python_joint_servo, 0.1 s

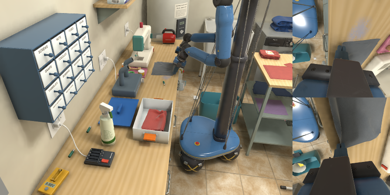R joints -8 -28 117 3 -69 -84, 336 -171 26, 34 9 -94, 94 1 34, 2. L joints -43 -18 110 -10 -74 133, 335 31 26, 34 -9 -94, 94 0 34, 2. Torso joints 830. Base. Camera 252 1697 884, 15 -82 -55, -98 -18 0
right.servo_j([-0.135, -0.482, 2.044, 0.047, -1.205, -1.469])
right.gripper.move(0.002)
left.servo_j([-0.744, -0.310, 1.927, -0.171, -1.299, 2.319])
left.gripper.move(0.002)
torso.move(0.830)
base.move(0.000, 0.000, 0.000)

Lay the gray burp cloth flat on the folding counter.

right.servo_j([-0.132, -0.485, 2.042, 0.048, -1.202, -1.474])
right.gripper.move(0.040)
left.servo_j([-0.744, -0.313, 1.925, -0.170, -1.296, 2.318])
left.gripper.move(0.040)
